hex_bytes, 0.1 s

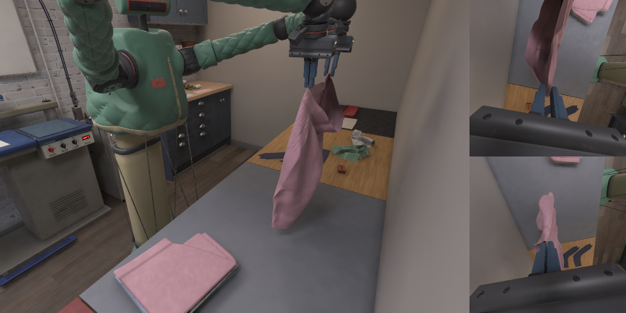R 212 128 721, 9 98 15, -85 0 52, 2. L 344 131 939, -9 98 -15, -85 0 52, 11. Base. Camera 709, 0 45 89, 100 0 0

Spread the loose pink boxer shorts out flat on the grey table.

800800800800800800FF6800800800800800800F34800800800
